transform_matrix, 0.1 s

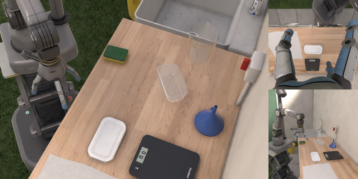R 396 31 268, 0 0 -100, 1 100 0, 126, tips 0 -72 123, 96 0 109, 0 71 124, -96 0 109. Camera 1084 -30 1224, -50 25 -83, 39 92 3
matrix: -1.000 0.005 -0.003 0.396 0.005 1.000 -0.002 0.031 0.003 -0.002 -1.000 0.268; gripper: 0.126; thumb: 0.000 -0.072 0.123; index: 0.096 0.000 0.109; middle: 0.000 0.071 0.124; ring: -0.096 0.000 0.109

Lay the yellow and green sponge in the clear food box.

matrix: -0.999 0.049 -0.004 0.379 0.049 0.999 -0.003 0.051 0.004 -0.003 -1.000 0.261; gripper: 0.112; thumb: 0.000 -0.068 0.124; index: 0.097 0.000 0.109; middle: 0.000 0.065 0.126; ring: -0.097 0.000 0.109
